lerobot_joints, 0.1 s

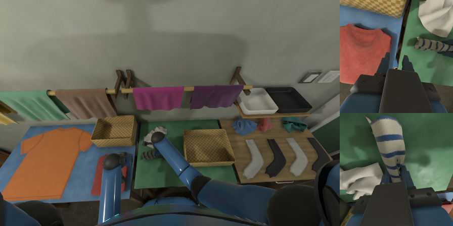R joints -36 14 75 0 -89 126, 440 44 821, 0 0 -100, -100 1 0, 30. L joints 5 -21 123 2 -82 -5, 380 233 897, 34 -1 -94, 0 -100 1, 37. Torso joints 765. Base. Head -3 52. Camera 106 -4 1684, 62 -3 -78, -5 -100 0
{"right_j1.pos": -35.7, "right_j2.pos": 14.4, "right_j3.pos": 74.6, "right_j4.pos": 0.2, "right_j5.pos": -89.0, "right_j6.pos": 126.2, "right_grip.pos": 32, "left_j1.pos": 4.9, "left_j2.pos": -20.8, "left_j3.pos": 122.8, "left_j4.pos": 2.0, "left_j5.pos": -82.3, "left_j6.pos": -4.8, "left_grip.pos": 39, "t1.pos": 764.8, "forward.pos": 0.0, "left.pos": 0.0, "turn_left.pos": 0.0, "pan.pos": -3.0, "tilt.pos": 51.6}

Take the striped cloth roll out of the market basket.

{"right_j1.pos": -35.7, "right_j2.pos": 14.3, "right_j3.pos": 73.8, "right_j4.pos": 0.2, "right_j5.pos": -88.1, "right_j6.pos": 126.2, "right_grip.pos": 26, "left_j1.pos": 4.9, "left_j2.pos": -20.8, "left_j3.pos": 122.8, "left_j4.pos": 2.0, "left_j5.pos": -82.3, "left_j6.pos": -4.8, "left_grip.pos": 40, "t1.pos": 764.9, "forward.pos": -0.1, "left.pos": 0.0, "turn_left.pos": 0.0, "pan.pos": -3.0, "tilt.pos": 51.6}
